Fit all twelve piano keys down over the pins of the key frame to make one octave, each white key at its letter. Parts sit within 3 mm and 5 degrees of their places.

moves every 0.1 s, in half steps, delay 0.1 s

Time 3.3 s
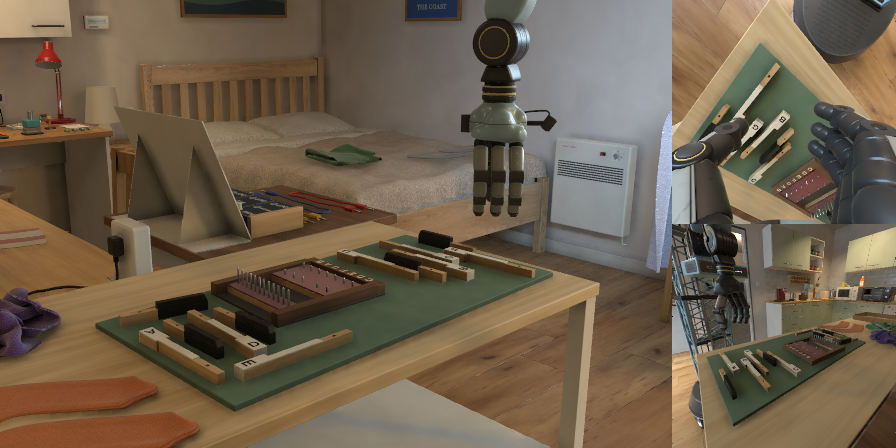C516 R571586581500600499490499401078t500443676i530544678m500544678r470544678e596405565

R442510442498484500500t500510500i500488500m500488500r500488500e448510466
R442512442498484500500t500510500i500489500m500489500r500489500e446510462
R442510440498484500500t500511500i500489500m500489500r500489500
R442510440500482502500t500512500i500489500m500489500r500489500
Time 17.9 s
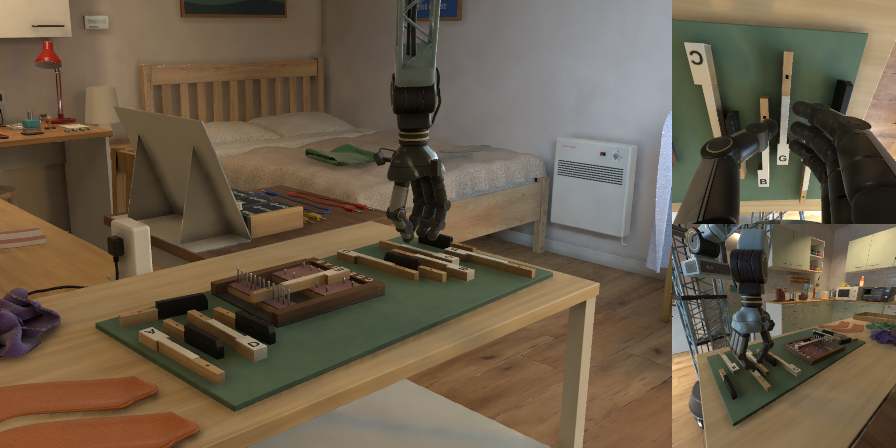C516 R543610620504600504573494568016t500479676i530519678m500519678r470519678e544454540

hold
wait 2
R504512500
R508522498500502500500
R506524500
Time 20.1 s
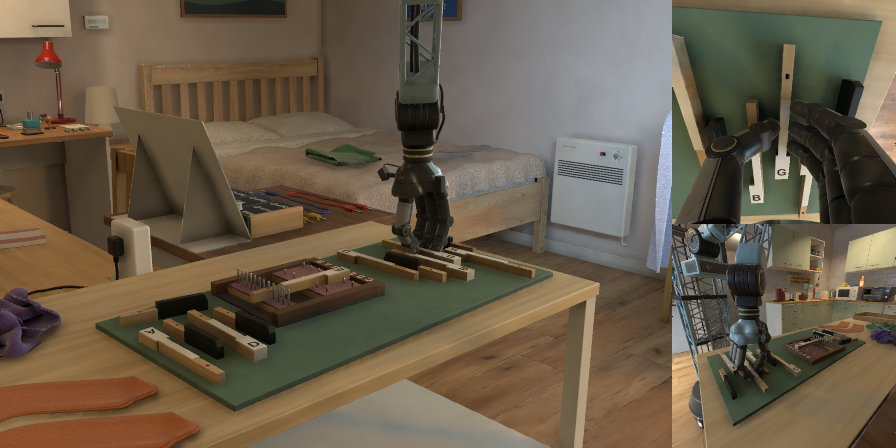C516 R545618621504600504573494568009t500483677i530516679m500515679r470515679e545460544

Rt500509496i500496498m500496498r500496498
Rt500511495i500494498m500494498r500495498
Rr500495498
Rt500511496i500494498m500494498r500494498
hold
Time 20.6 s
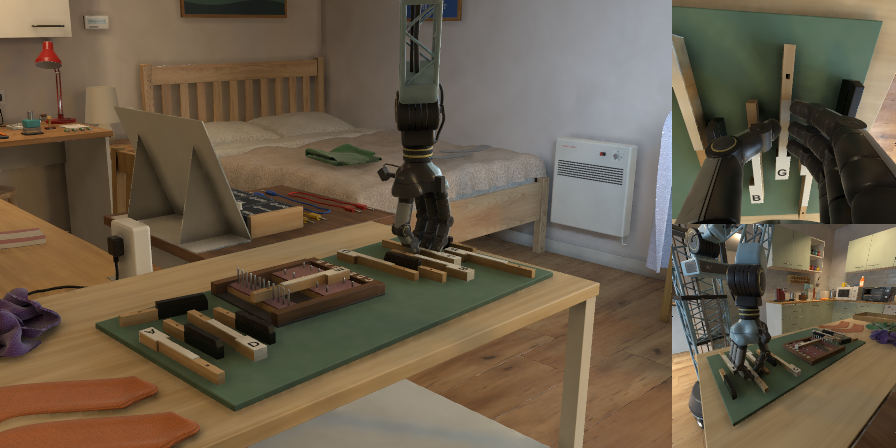C516 R545618621504600504573494568008t500484676i530515678m500515678r470515678e545460544

hold
R500484500
R500468498
R498450496500498500500e498468478
R492442492500494498500e496462470
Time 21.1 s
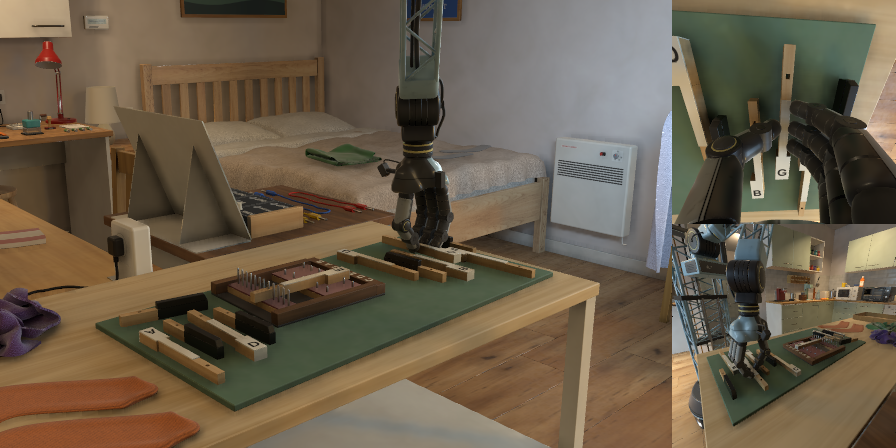C516 R545614620504600504573494568008t500484676i530515678m500515678r470515678e545455541

R472446478500482498500e496458464
R452460460500466500500e494464458
R428480440500452500500
R412494426500442498500
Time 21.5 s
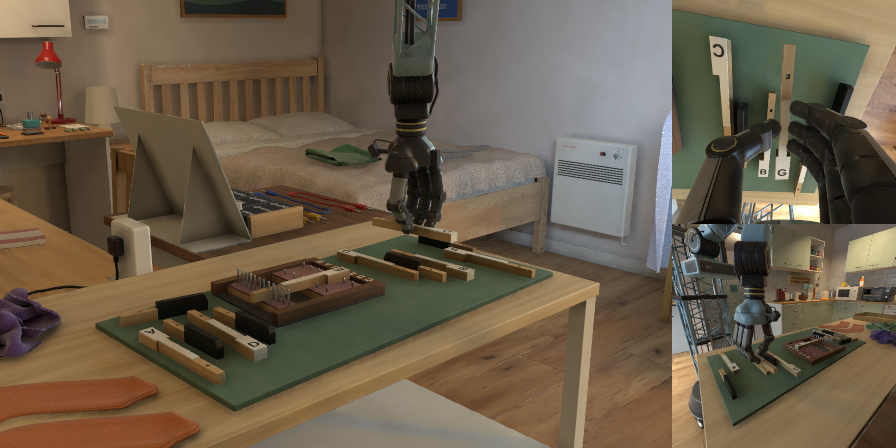C516 R537604614503600505559494580008t500484676i530515678m500515678r470515678e543447533

R406498420502436498500
R406500418500434500500
R404500420500436500500
R404500422500436502500e488496452
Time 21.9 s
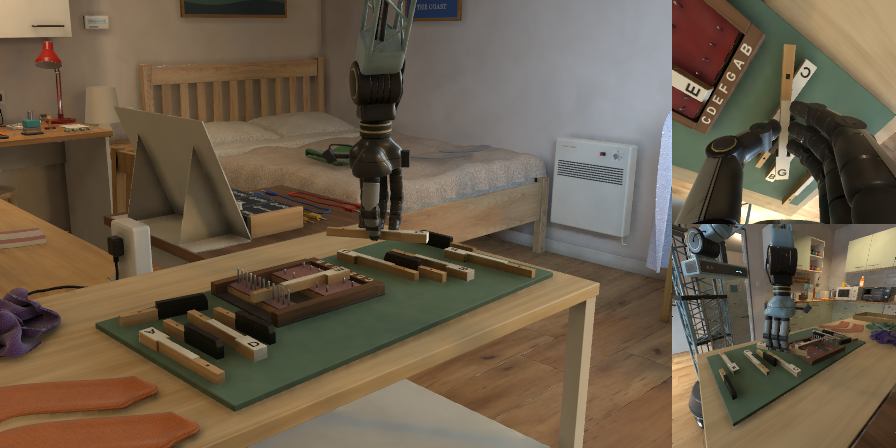C516 R519603599502600506521493598008t500484676i530515678m500515678r470515678e541445524

R404500420500436502500e488500456
R406500420500436502500
R408504424500438502500
R414506428500442502500
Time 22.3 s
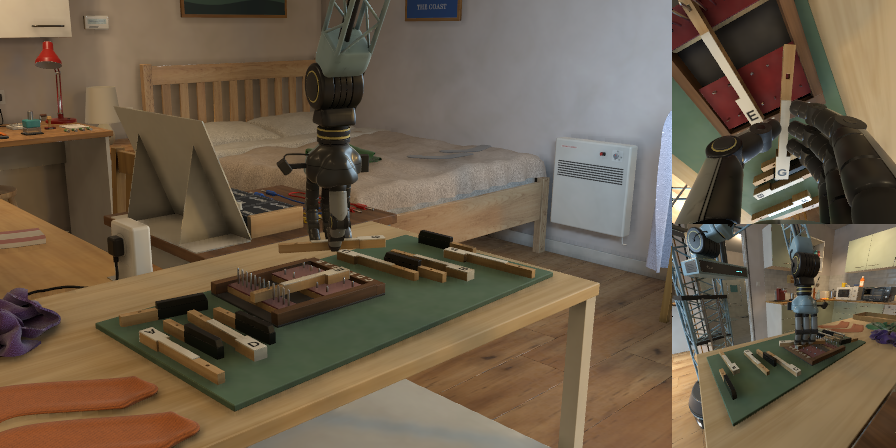C516 R495604580498600507467493594008t500484676i530515678m500515678r470515678e538446513

R430508442500452500500
R448508456500464500500
R470506474500480502500
R486502488500490502500
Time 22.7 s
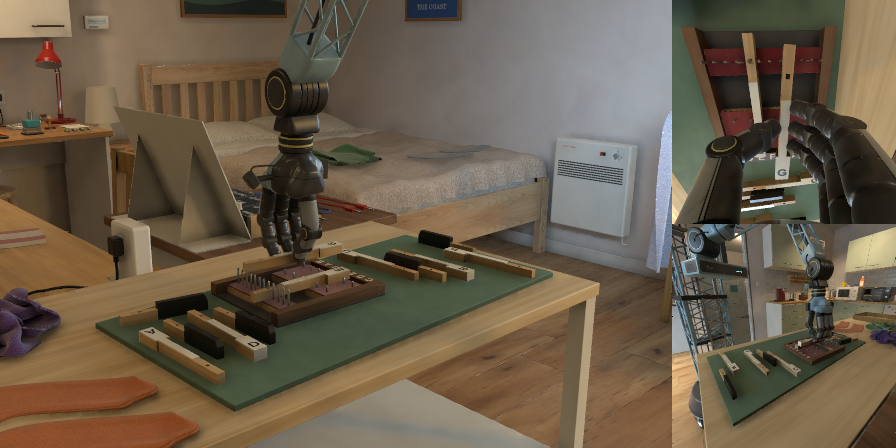C516 R481605568496600506438493578008t500484676i530515678m500515678r470515678e537448509

R496500498
R498500500
hold
hold
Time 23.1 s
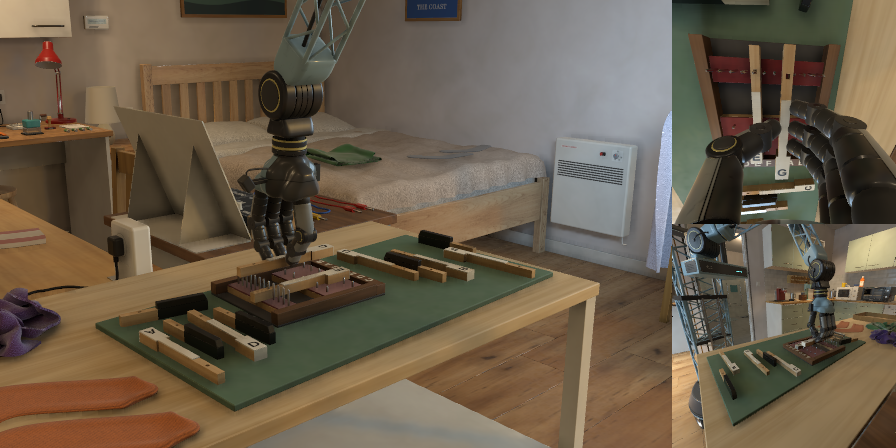C516 R480606568495600506436492577008t500484676i530515678m500515678r470515678e536449510

hold
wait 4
R502500500
R502502498502498500500
R502504498504498500500
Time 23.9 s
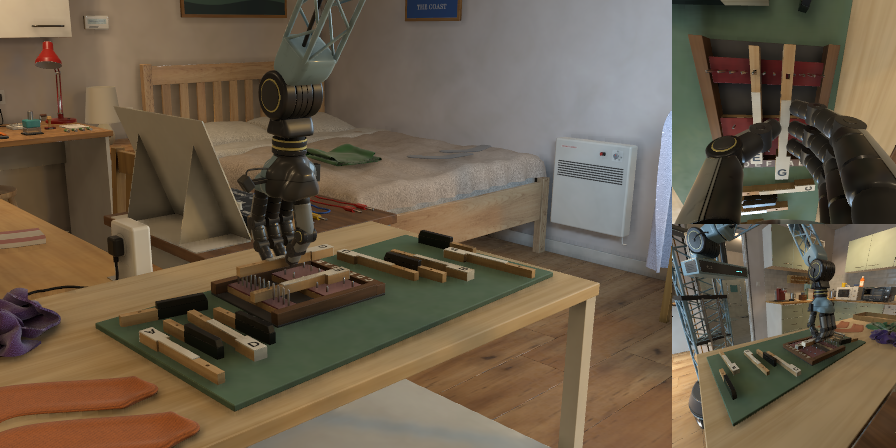C516 R480606567495600506436492576008t500484676i530515678m500515678r470515678e536448509

R502506498
R502506500
R500508500
R500508500
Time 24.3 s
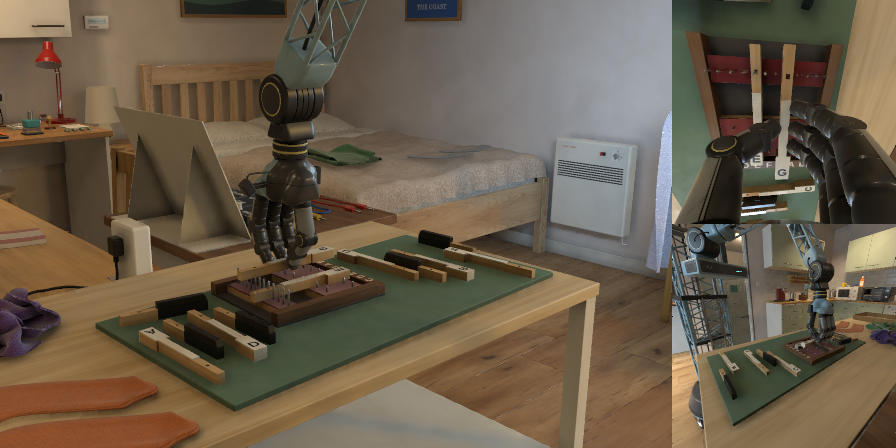C516 R480607567495600508436491576008t500484676i530515678m500515678r470515678e536450509

R500510500
R500510500
R500510500
R500508500
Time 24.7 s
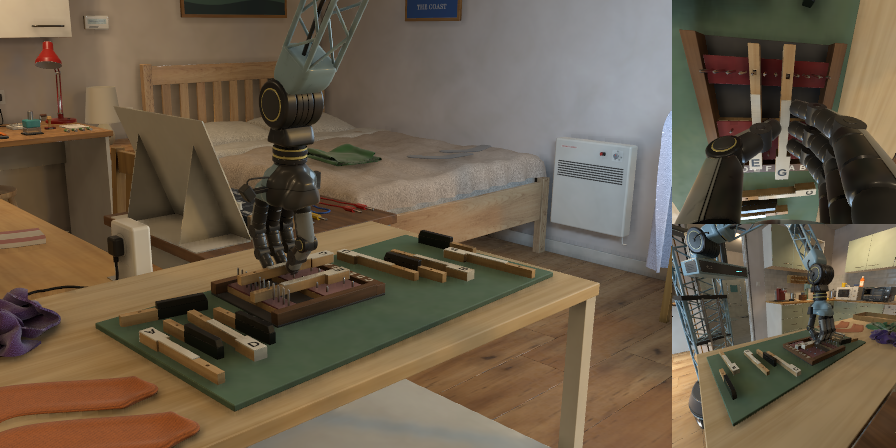C516 R480610567495600508436491576008t500484676i530515678m500515678r470515678e536451509

R502510500
R502510500
R500510500
R500506500t500505498i500496499m500497499r500497499
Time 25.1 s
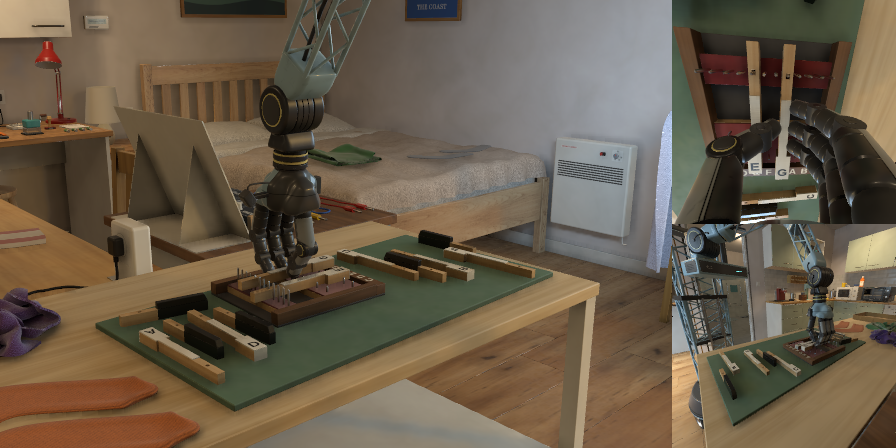C516 R480612567495600508436491576008t500484676i530515678m500515678r470515678e535452509

Rt500499500i500499500m500499500r500499500
R500500500i500501500m500501500r500501500
hold
Rt500500499i500502500m500502500r500502500
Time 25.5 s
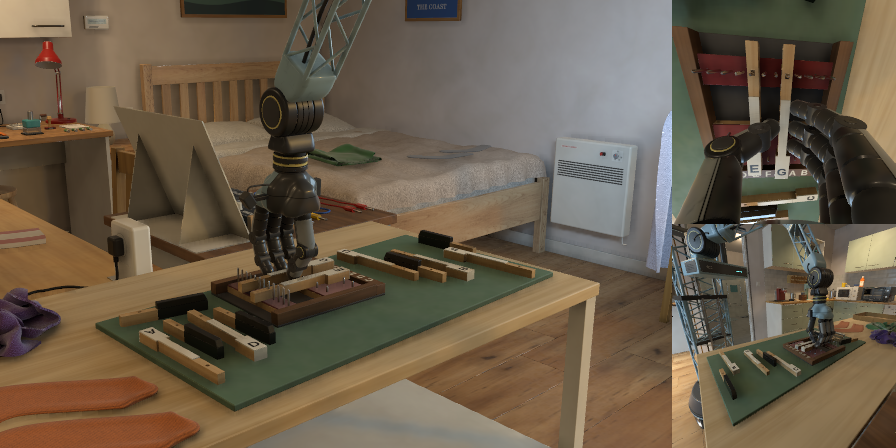C516 R480612567495600508436491576011t500482677i530516679m500516679r470516679e535453510

Rt500499500
Rt500495500i500505500m500505500r500505500
Rt500495500i500503500m500503500r500503500
Ri500502499
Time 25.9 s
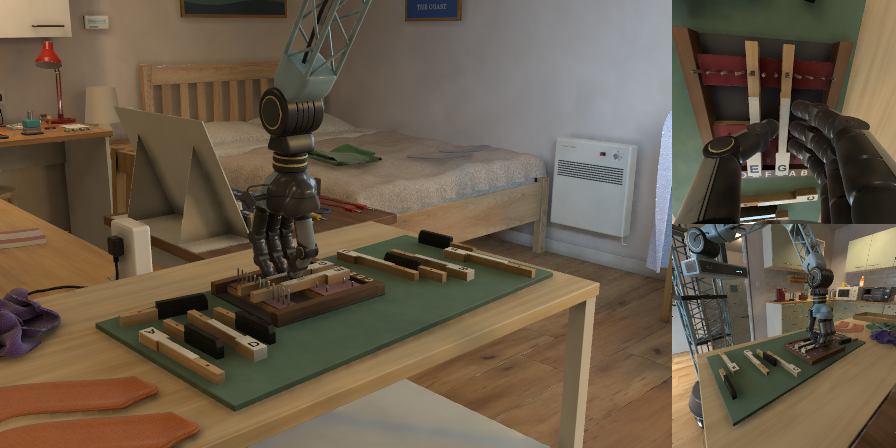C516 R480612567495600508436491576018t500479676i530520679m500520679r470520679e535453510

Rt500499499i500500499m500500499
hold
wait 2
R500492500
R502482500
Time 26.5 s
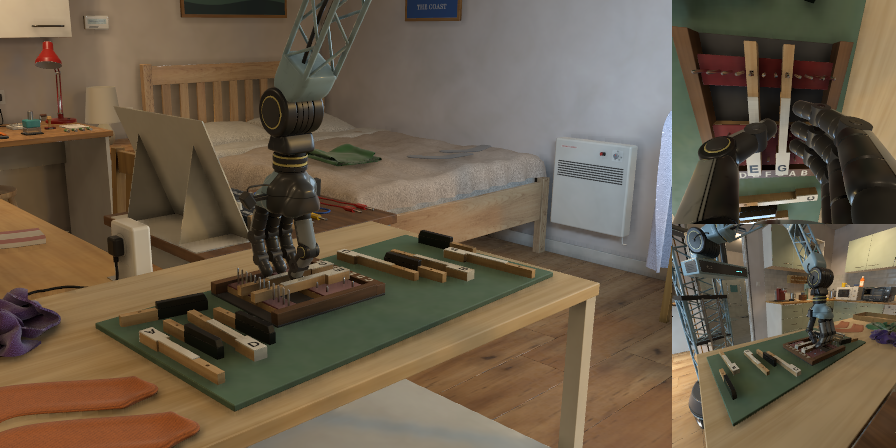C516 R480612567495600508436491576018t500478675i530520678m500520678r470520679e535453510

R504472502500502502500e504480492
R512468506500506500500e506476492
R534472518500522500500e508472498
R562478532498540500500e510472506
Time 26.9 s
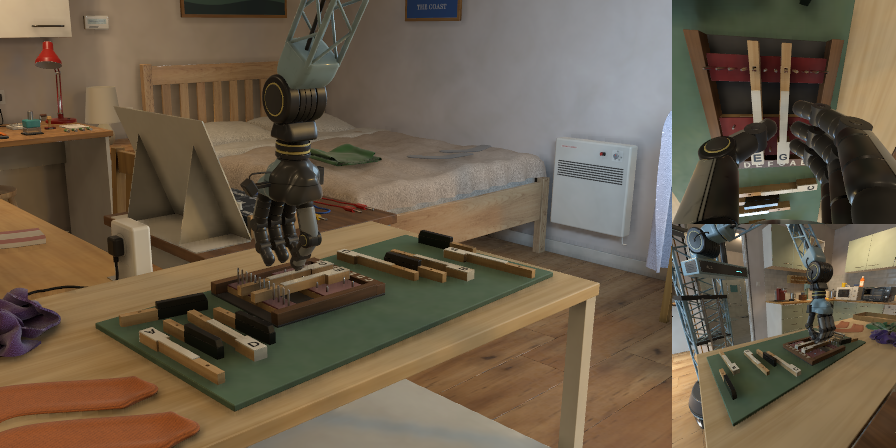C516 R484606569495600508442490581018t500478675i530520678m500520678r470520679e537447508

R592488544498558498500
R612496556498570498500
R620500560498576500500
R624500562498578500500
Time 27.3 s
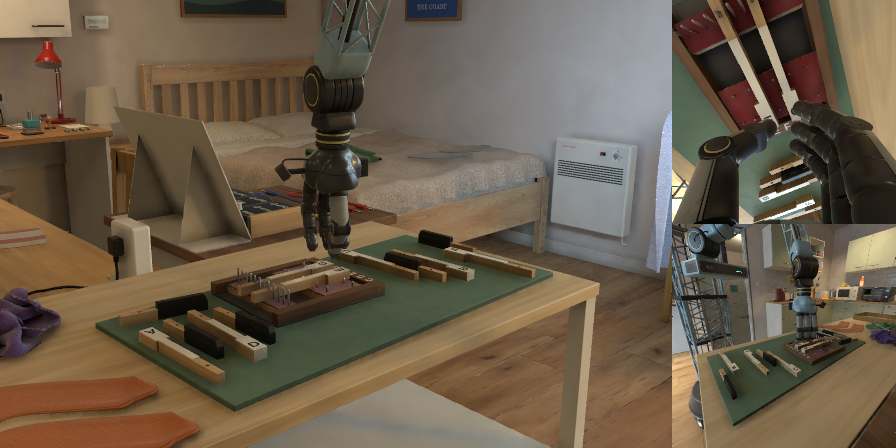C516 R503604578498600508480492598018t500478675i530520678m500520678r470520679e539443511

R624500562498576498500
R622504560498576498500e510500540
R618512558498574500500e508510544
R610520554498570500500e508516550
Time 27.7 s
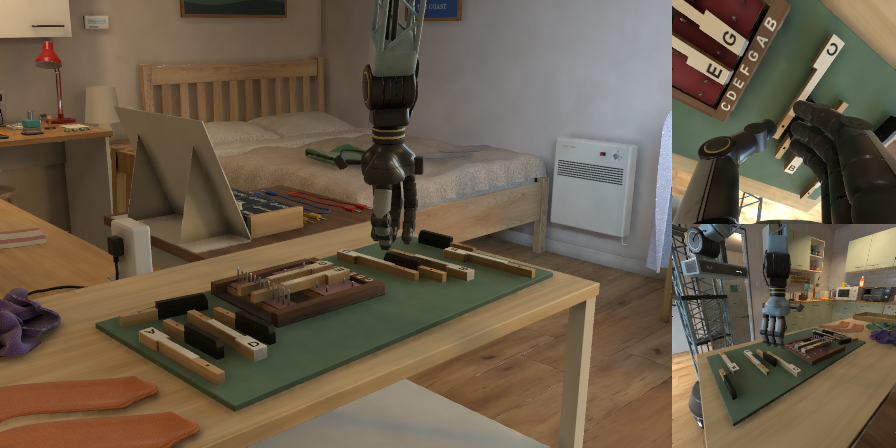C516 R530605591502600506538493592018t500478675i530520678m500520678r470520679e542440521

R590524546500558500500
R568522534500542498500
R542514520500524498500
R520506510500512500500
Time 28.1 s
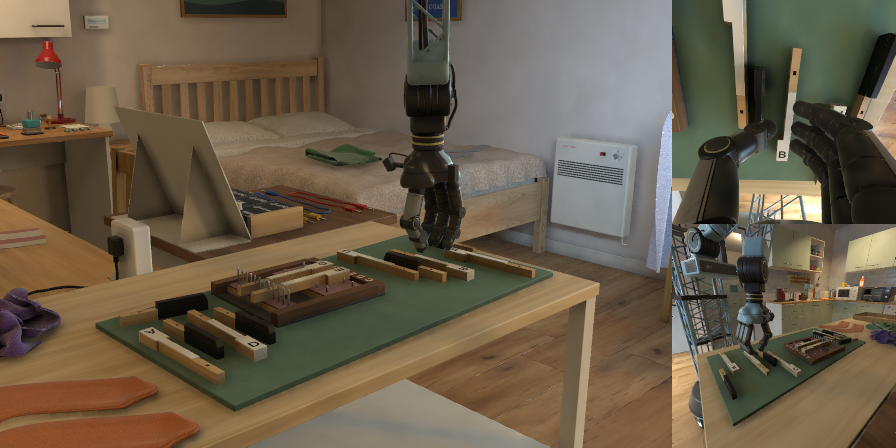C516 R549610600504600504571494570018t500478675i530520678m500520678r470520679e544444532

hold
hold
hold
hold
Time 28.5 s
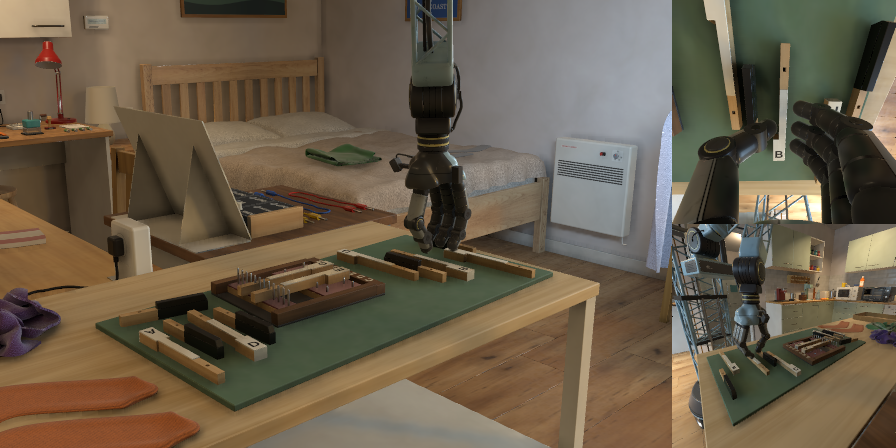C516 R550610601504600504572494569018t500478675i530520678m500520678r470520679e545444533

hold
hold
R500500500
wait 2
R500512500
R500524500500498500500
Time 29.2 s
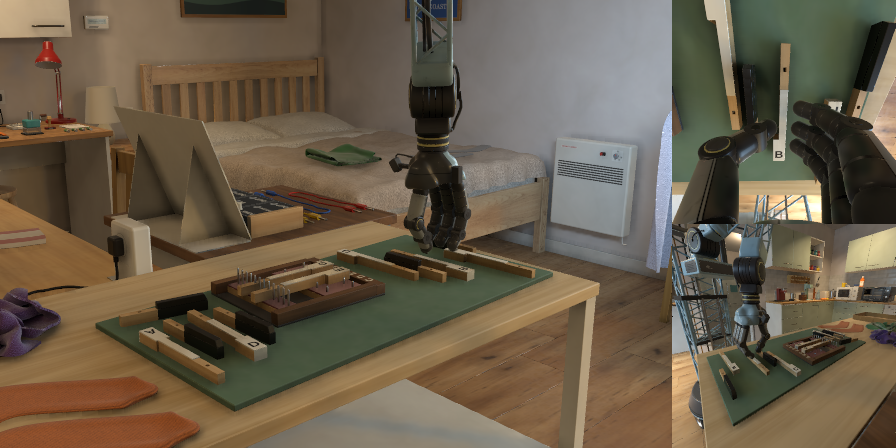C516 R550611601504600504572494569018t500478675i530520678m500520678r470520679e545445533

R500526500
R500524500
R502522498
R502520500
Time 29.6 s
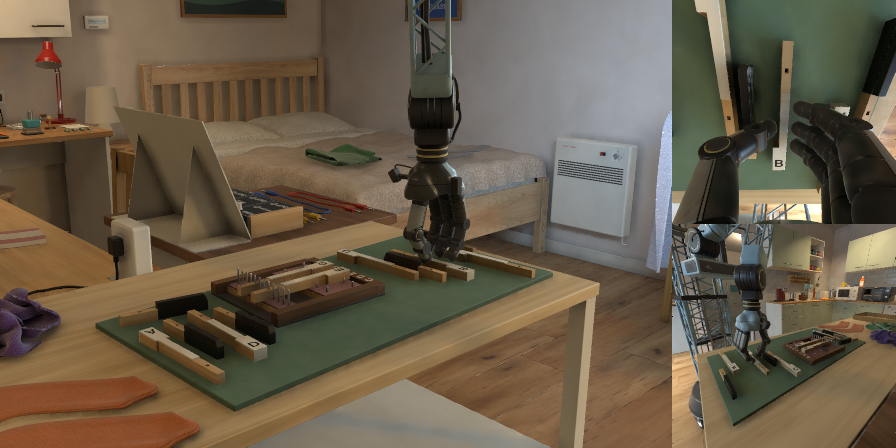C516 R550616601504600504572494569018t500478675i530520678m500520678r470520679e544448535

R500514502
R500508500
R500504498
hold
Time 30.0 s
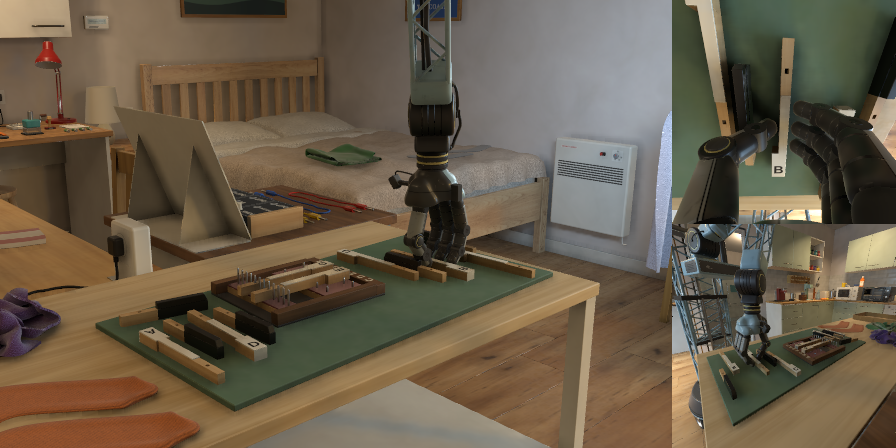C516 R550618601504600504572494569018t500478675i530520678m500520678r470520679e544451537

hold
Rt500501500i500499500m500499500r500497499
Rt500504500i500496500m500496500r500494499
hold
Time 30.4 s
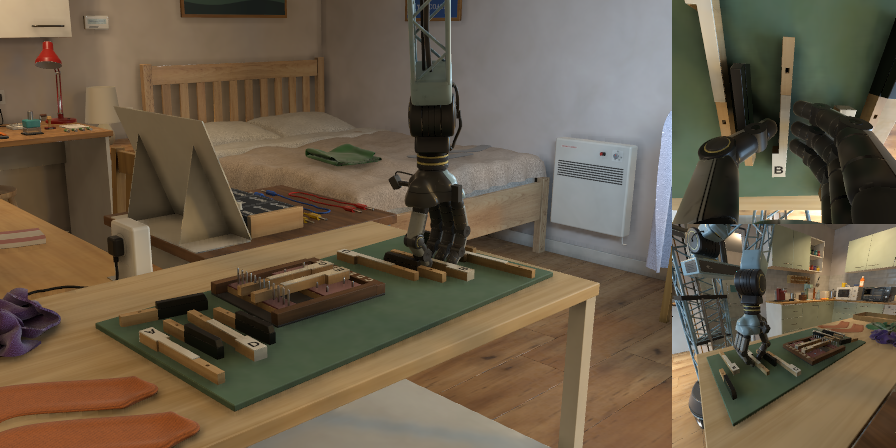C516 R550618601504600504572494569016t500479675i530519678m500519678r470517678e544451537

Rt500504500i500496500m500496500r500495500
Rt500504500i500496500m500496500r500496500
Rt500499500i500495500m500496500r500501500
Ri500501500m500499500
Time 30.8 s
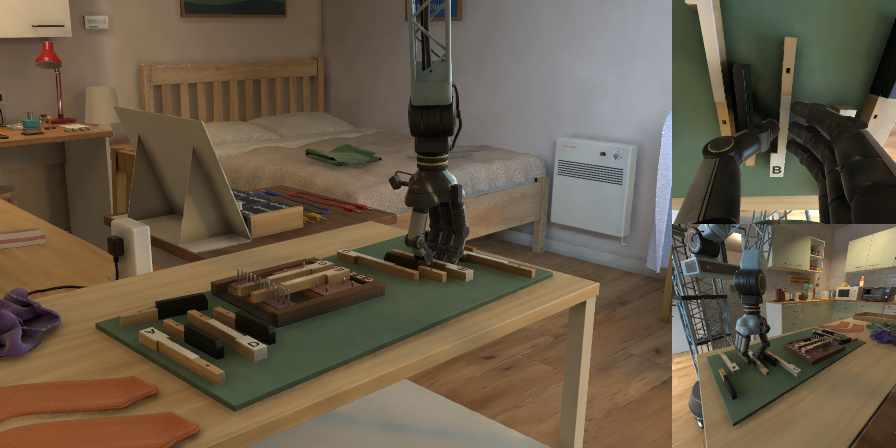C516 R550618601504600504572494569010t500482676i530515678m500515678r470514678e544451537

Rt500504498i500499499r500497499
Rt500509497i500498499m500498499r500495499
Rt500511496i500495498m500496498r500494498
Rt500509497
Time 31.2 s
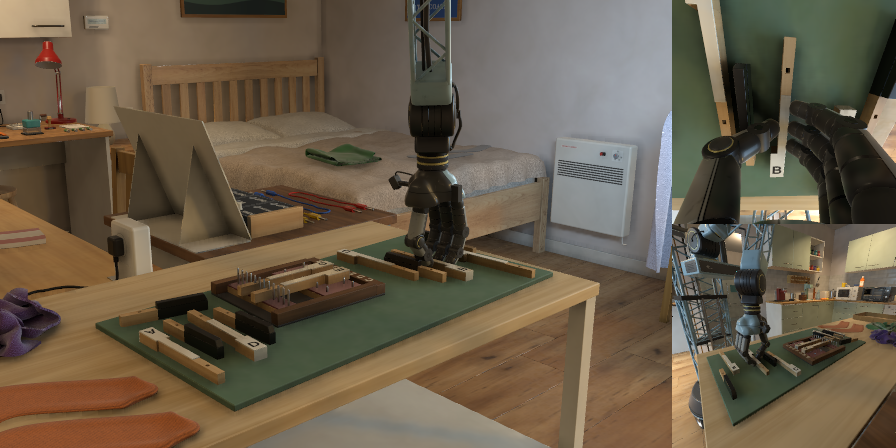C516 R550618601504600504572494569008t500483675i530515678m500514678r470513678e544451537

hold
hold
R500484500
R500466500
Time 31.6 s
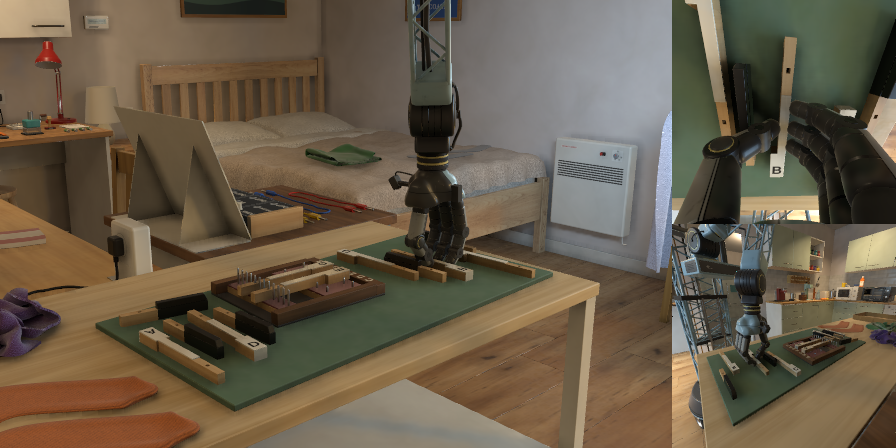C516 R550617601504600504572494569008t500483675i530515678m500514678r470513678e544450537

R498448500500498500500e502466474
R492440498500494500500
R468446490500482498500
R442460484500468498500
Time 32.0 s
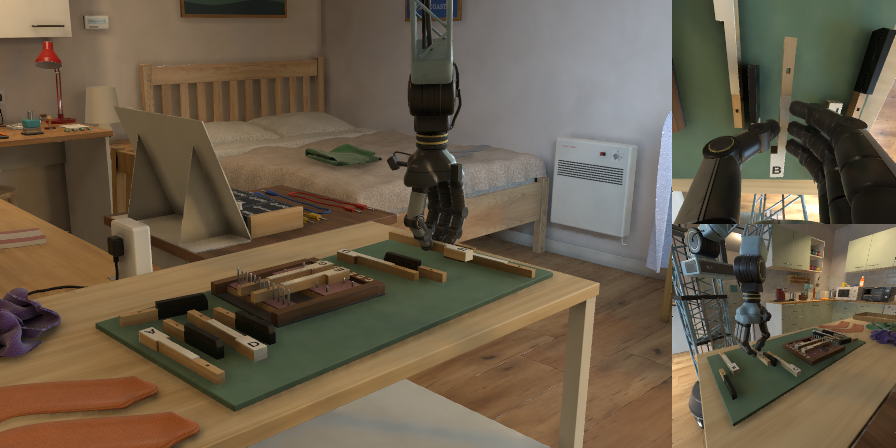C516 R547606600504600505567494574008t500483675i530515678m500514678r470513678e545441530

R414480474500452498500
R394494468500442500500
R388500466502438500500
R388500468502436500500e482518462
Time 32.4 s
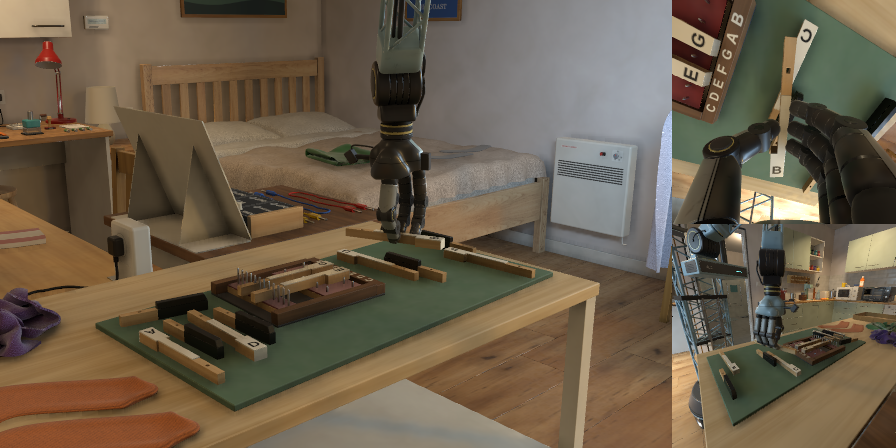C516 R525603594502600506532493594008t500483675i530515678m500514678r470513678e542442522

R386500466502436500500
R386500466502436502500
R386500466500436502500
R386500468500438502500
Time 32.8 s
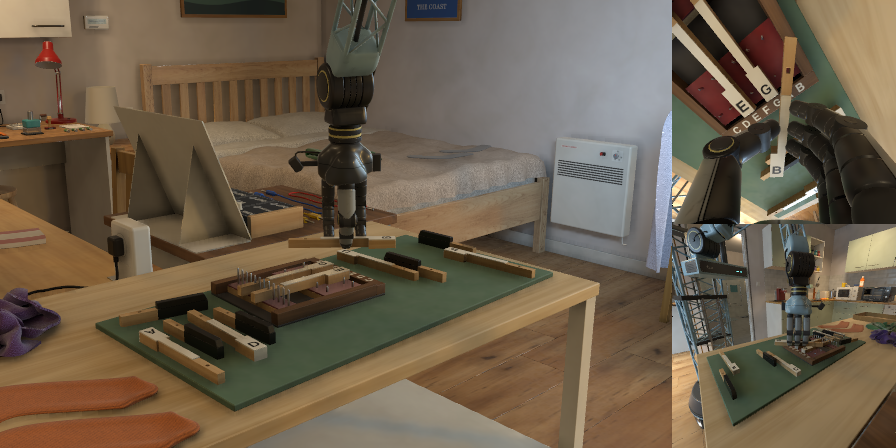C516 R500603587499600507484493598008t500483675i530515678m500514678r470513678e538446516

R390504468500440502500
R398508470500442502500
R416508476500452502500e490534498
R438508482500466502500
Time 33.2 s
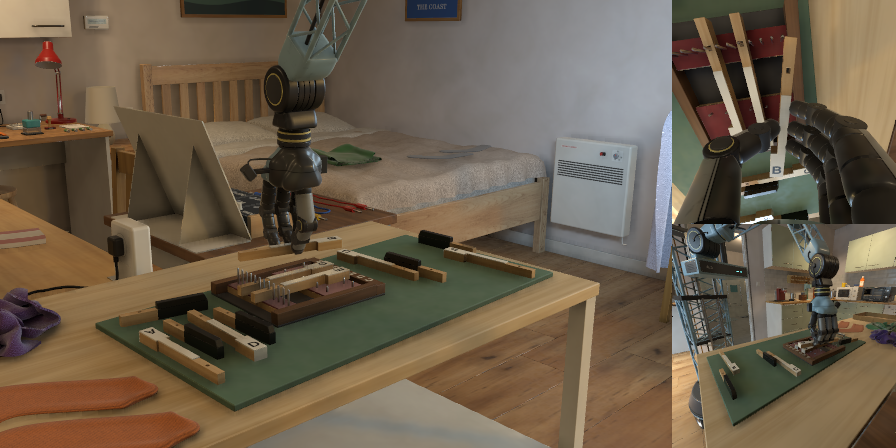C516 R478605580497600507444493583008t500483675i530515678m500514678r470513678e536454515

R462506488500480504500
R484502496500490502500
hold
R498498500500500502500
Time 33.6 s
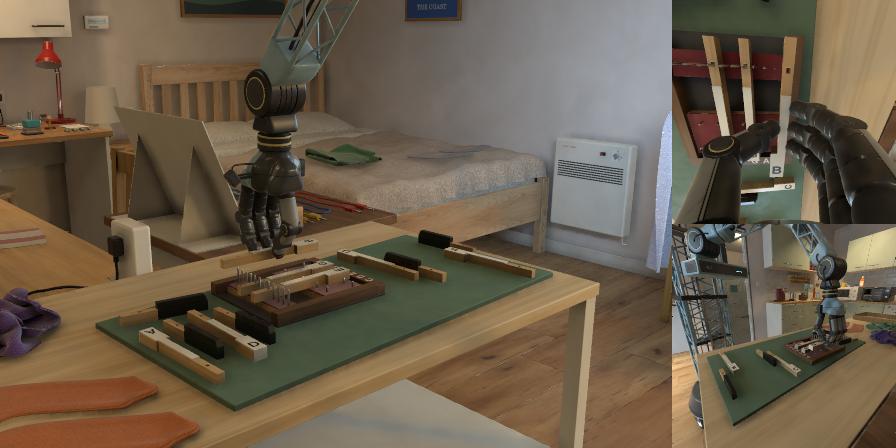C516 R473606579495600506436492577008t500483675i530515678m500514678r470513678e535456515

R500500500
hold
hold
hold
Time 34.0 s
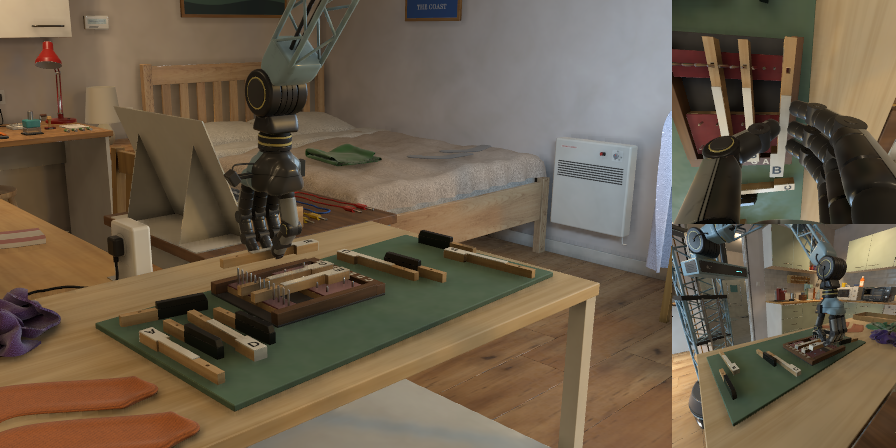C516 R473606579494600506437492577008t500483675i530515678m500514678r470513678e535456515

hold
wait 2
R500500500500498500500
R500504500502496498500
R500506500502496498500
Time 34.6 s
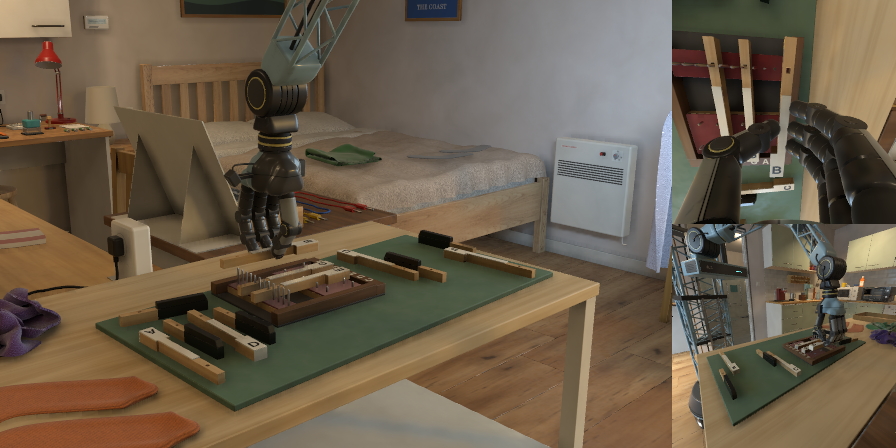C516 R473606579495600507435492576008t500483675i530515678m500514678r470513678e535457515

R500506500
R500506500
R500508500
R500510500
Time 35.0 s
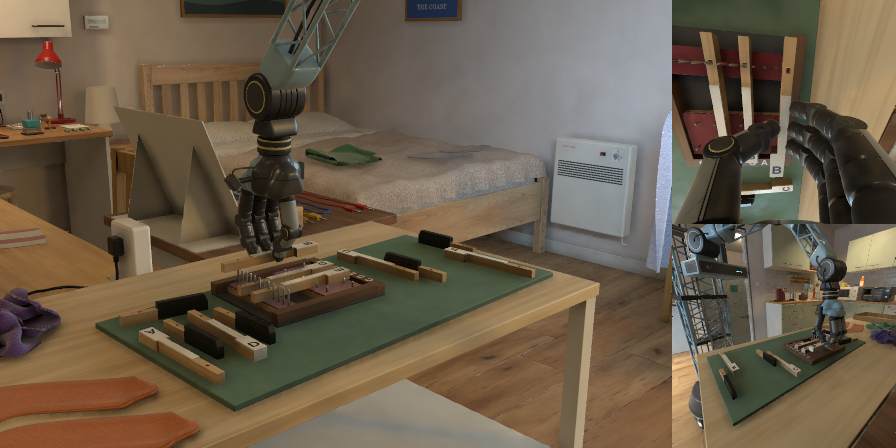C516 R473608579495600507435492575008t500483675i530515678m500514678r470513678e535458515

R500510500
R502510500
R502510500
R500510500
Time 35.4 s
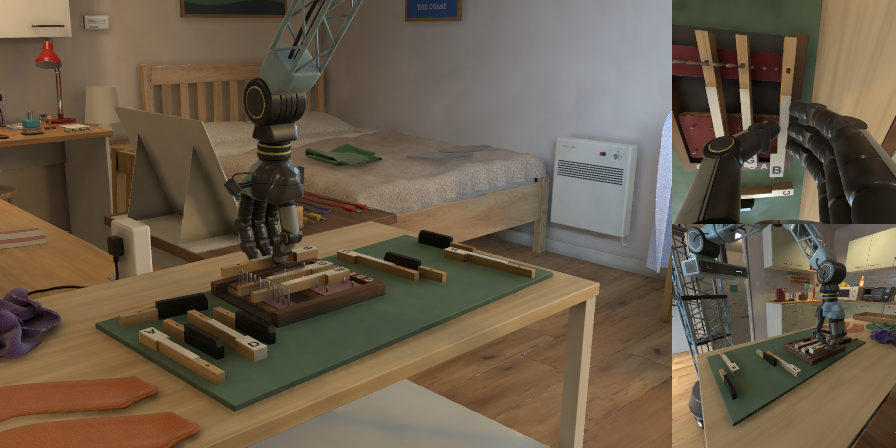C516 R473610579495600507435492575008t500483675i530515678m500514678r470513678e535460515

R500510500
R502510500
R500508500
R500508500
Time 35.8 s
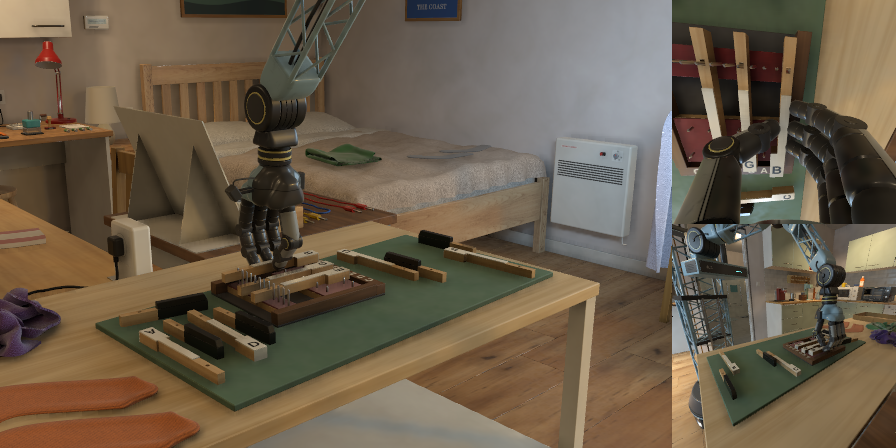C516 R473612579495600507435492575008t500483675i530515678m500514678r470513678e534461516

R500510500
R500508500t500504499i500497499m500498499r500497499
Rt500499500i500500501m500499500r500499500
Ri500501500m500501500r500501500
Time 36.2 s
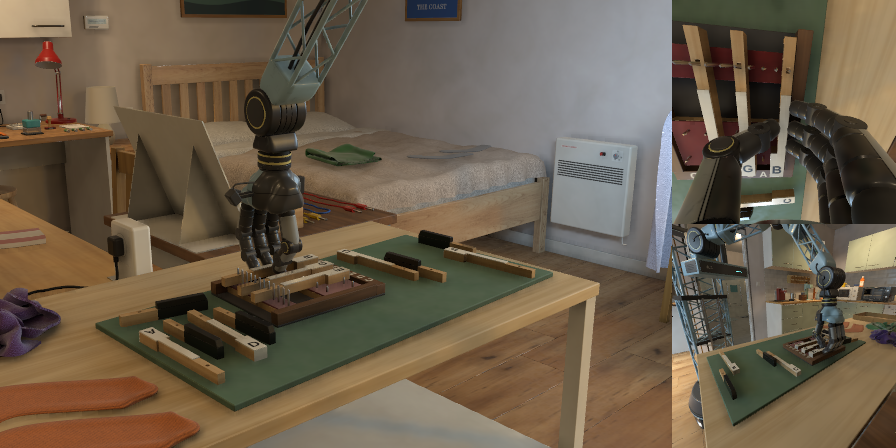C516 R473614579495600507435492575009t500482676i530515678m500514678r470513678e534462516

hold
Rt500500499i500502500m500502500r500502500
Rt500499500i500502500m500502500
Rt500498500i500504500m500503500r500503500
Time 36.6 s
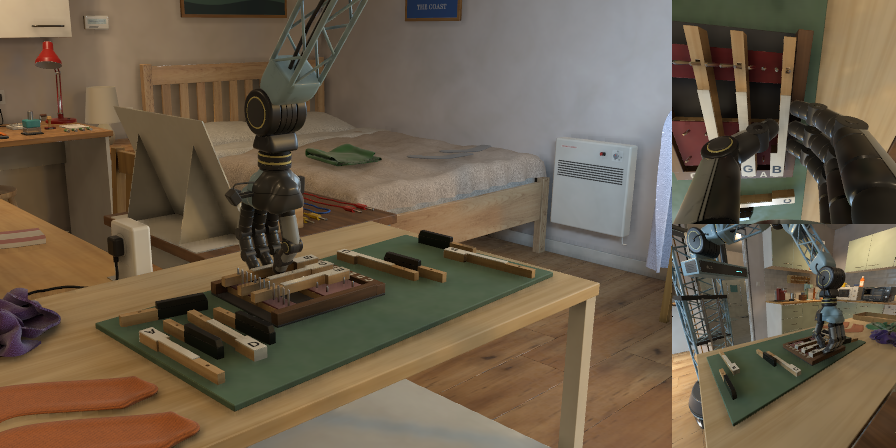C516 R473614579495600507435492575012t500481675i530516678m500516678r470515678e534462516

Rt500498500
Rt500499500i500502500
hold
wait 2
R500490500
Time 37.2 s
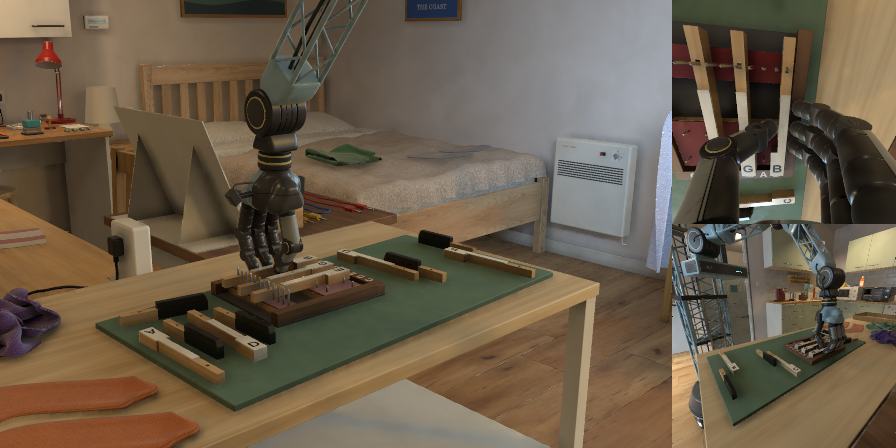C516 R473614579495600507435492575016t500479675i530519678m500518678r470517678e534462516

R502480500
R504468502500498500500m500501500r500502500
R512462504500494500500t500499500
R534466508500484500500
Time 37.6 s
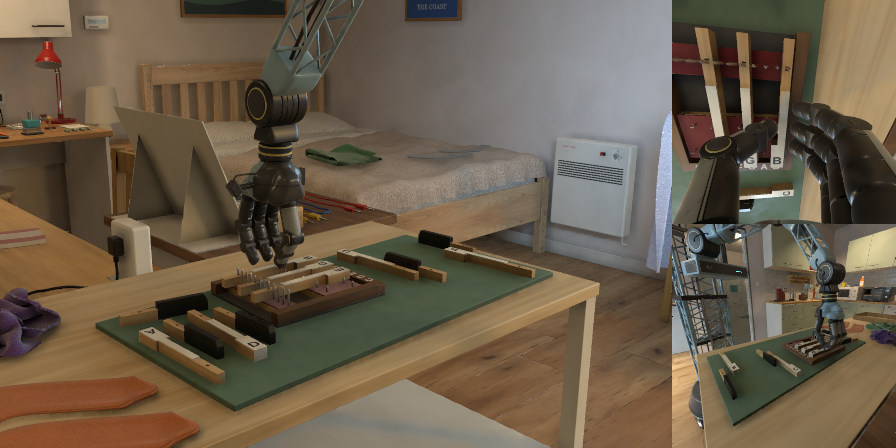C516 R474608579495600507433491574016t500479675i530519678m500519678r470519678e536457516

R562474512498474500500m500501500
R592486520498462498500
R610494524498452498500
R620500524498448500500
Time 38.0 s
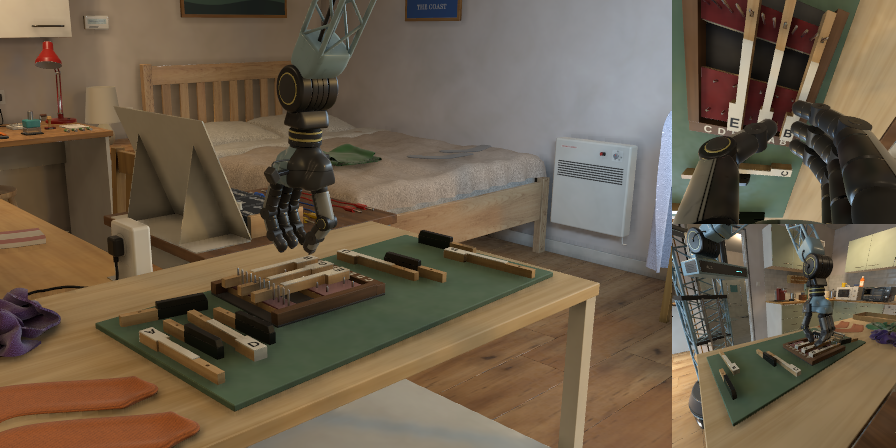C516 R489604582494600505418492557018t500479675i530519678m500520678r470519678e540446523

R622498526498448500500e560444590
R622498526500448498500e564454588
R620500526500448498500e572460594
R622500526498448498500
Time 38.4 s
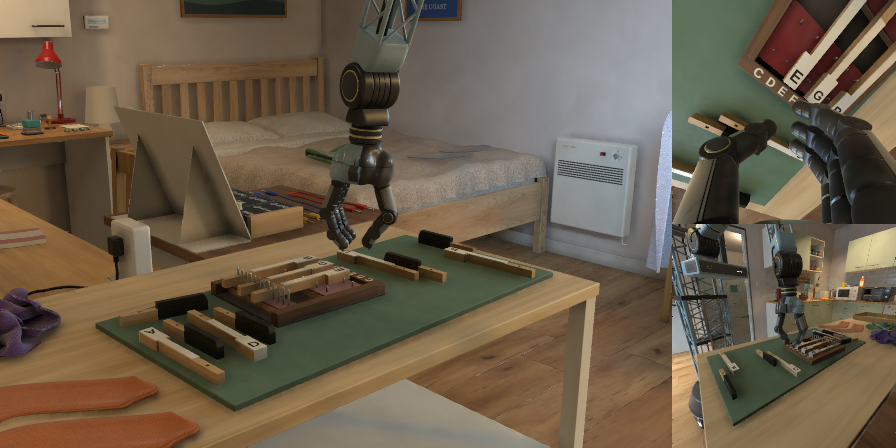C516 R519604588492600503402492516018t500478675i530519678m500520678r470519678e558431547

R622498528498448498500
R622500526498448498500
R620500526498448498500
R622502526498448498500
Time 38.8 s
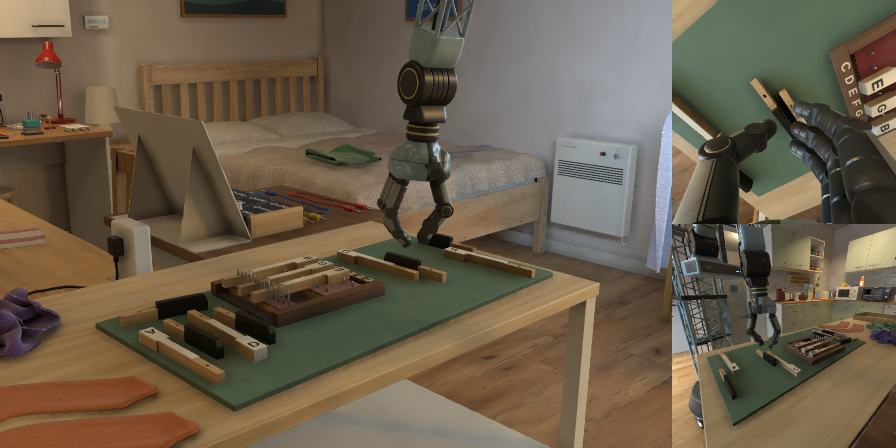C516 R542604592493600500402493481018t500478675i530519678m500520678r470519678e572426562

R620504526498448498500
R616510526500450498500
R608518524500454498500
R590524518500462500500
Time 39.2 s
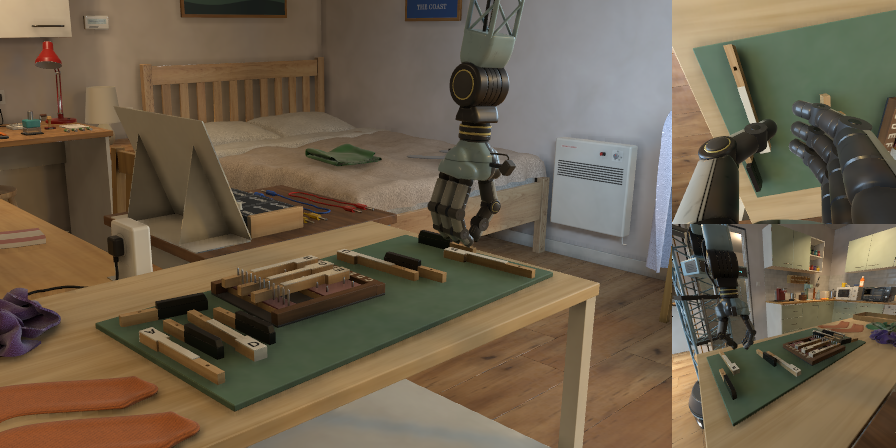C516 R568606598495600497417494445018t500478675i530519678m500520678r470519678e591424578

R568522512500472500500
R540514508500484498500
R518506504500492498500
hold
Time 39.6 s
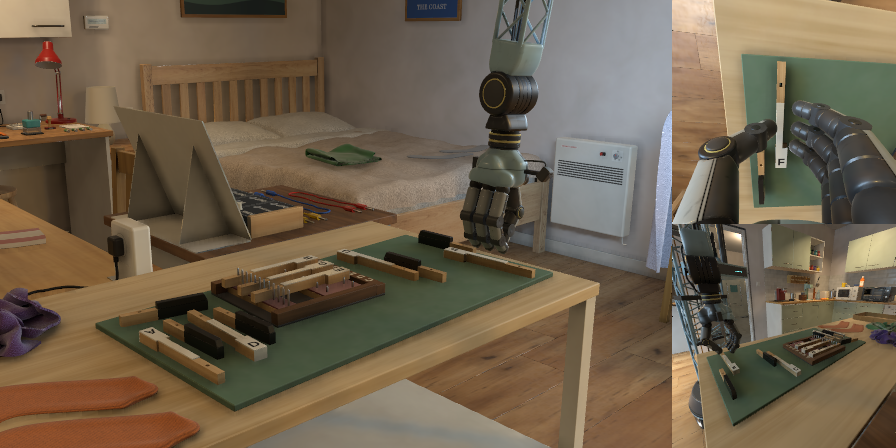C516 R580610600496600496429494430018t500478675i530519678m500520678r470519678e602427586

R502502500
hold
hold
hold
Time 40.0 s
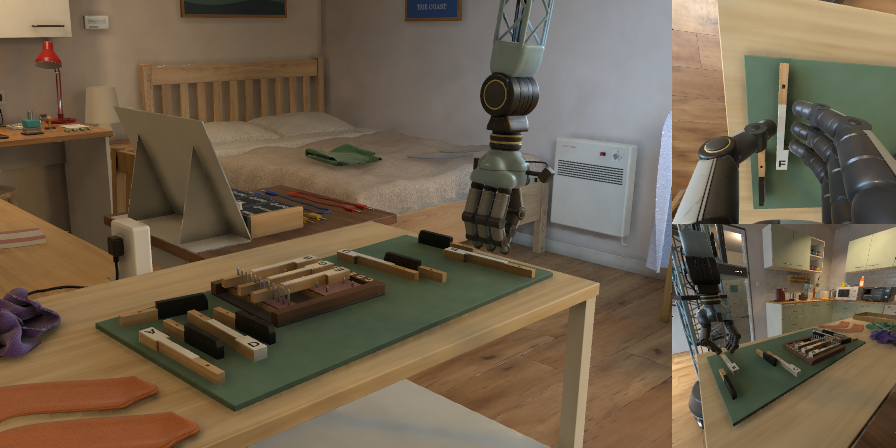C516 R581610600496600496429494430018t500478675i530519678m500520678r470519678e602428586

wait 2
R502510500
R504522502
R504526502
R502524500500502500500
